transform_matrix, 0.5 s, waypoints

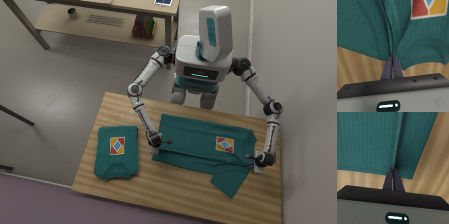R 575 -190 15, 0 0 -100, 100 1 0, 4. L 572 430 14, 1 -1 -100, -100 -1 -1, 5. Base. Camera 858 -58 1384, -38 -7 -92, -19 98 0
right matrix: -0.010 1.000 0.004 0.575 1.000 0.010 0.001 -0.190 0.001 0.004 -1.000 0.015; gripper: 0.004
left matrix: 0.007 -1.000 0.005 0.572 -1.000 -0.007 -0.006 0.430 0.006 -0.005 -1.000 0.014; gripper: 0.005
base: 0.000 0.000 0.000

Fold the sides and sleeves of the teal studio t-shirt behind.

right matrix: -0.010 1.000 -0.008 0.571 1.000 0.010 0.003 -0.191 0.003 -0.008 -1.000 0.022; gripper: 0.000
left matrix: 0.007 -1.000 -0.006 0.568 -1.000 -0.007 -0.003 0.431 0.003 0.006 -1.000 0.021; gripper: 0.000
